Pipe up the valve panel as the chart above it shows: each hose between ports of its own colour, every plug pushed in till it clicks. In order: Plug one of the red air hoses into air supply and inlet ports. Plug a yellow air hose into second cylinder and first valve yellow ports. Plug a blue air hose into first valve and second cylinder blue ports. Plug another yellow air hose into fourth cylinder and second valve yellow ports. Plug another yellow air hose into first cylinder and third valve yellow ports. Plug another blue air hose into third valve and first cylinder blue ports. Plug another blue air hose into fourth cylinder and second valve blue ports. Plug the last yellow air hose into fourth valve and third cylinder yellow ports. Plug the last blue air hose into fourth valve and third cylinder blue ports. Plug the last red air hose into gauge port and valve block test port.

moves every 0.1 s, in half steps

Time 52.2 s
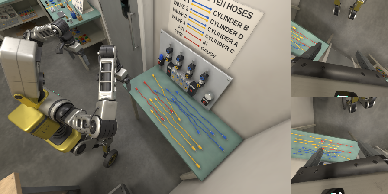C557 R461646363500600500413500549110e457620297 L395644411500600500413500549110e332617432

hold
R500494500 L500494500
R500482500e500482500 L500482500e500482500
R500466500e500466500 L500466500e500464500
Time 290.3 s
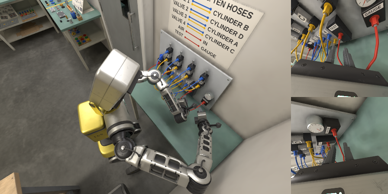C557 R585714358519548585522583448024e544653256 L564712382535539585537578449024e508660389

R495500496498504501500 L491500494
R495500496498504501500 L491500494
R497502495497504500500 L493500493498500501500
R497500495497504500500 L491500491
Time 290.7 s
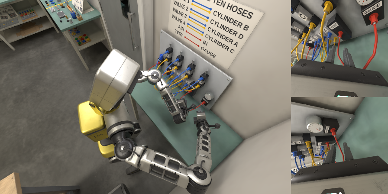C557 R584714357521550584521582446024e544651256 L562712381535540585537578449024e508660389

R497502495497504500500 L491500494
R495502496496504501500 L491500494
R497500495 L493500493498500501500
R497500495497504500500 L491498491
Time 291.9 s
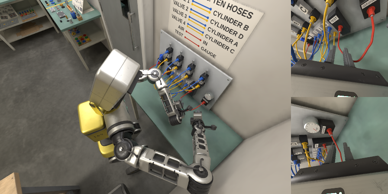C557 R581715353534557575514576436024e542642256 L555712375536545582536574443024e508659391

R481504470479530495500e496462515 L448500468486500498500e500476500
R481504467479530495500e496462518 L449500470484500499500e500478500
R480504465479528498500e496464522 L447500471483498497500e500480503
R482502464479528498500e498474518 L446498480481494494500e496482505
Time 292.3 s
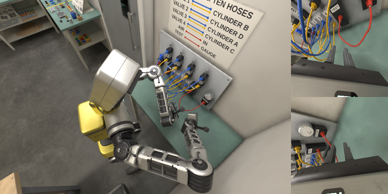C557 R577715346550566556500564423024e541633260 L543711368537554576538566435024e508654391

R484504460477530499500e499486513 L446498482483492493500e500476507
R486502456477530499500e500492510 L445498488481492491500e500466503
R485500454478528501500e501496509 L444498491481490491500e494458502
R485500454478528501500e503500508 L440498496481488491500e494456499
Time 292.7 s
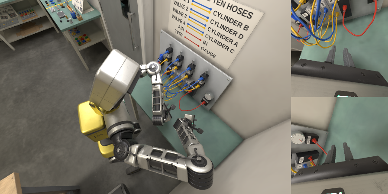C557 R573716336560573531482551416024e541631262 L531711365537562570546553429024e507646392

R485500454478528501500e504506509 L437498498483486490500e492454496
R485500454480526502500e505508507 L435496502483484487500e490452493
R483500456481526504500e505510504 L433494506486484488500e489454491
R487500460483524504500e506516501 L437494508487486489500e492468496
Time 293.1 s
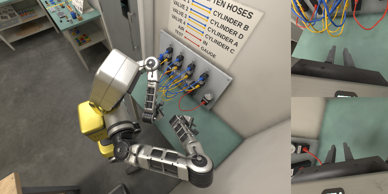C557 R569716326563577507464537414024e542633263 L516710366536567566558539429024e505636391

R490502468486518505500e505518497 L445496510490488490500e492476496
R494500477491512504500e504516495 L461498508493490493500e493478493
R497500485492508503500e502514496 L476498505496492498500e494482492
L488500501499496498500
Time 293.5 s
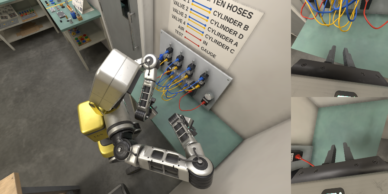C557 R568716321561579494454529416024e543636262 L507709367535568564565531431024e503631390

hold
hold
hold
R500500500
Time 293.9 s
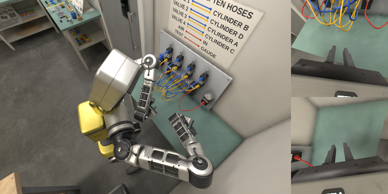C557 R568716320560579493454528416024e543637262 L506709367535568564566531431024e503631389

hold
hold
hold
hold
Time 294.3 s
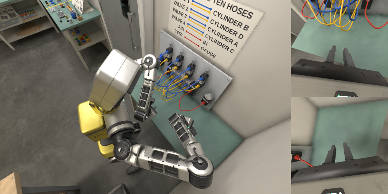C557 R568716320561579493454528416024e543637262 L506709367535568564566531432024e503631389

done
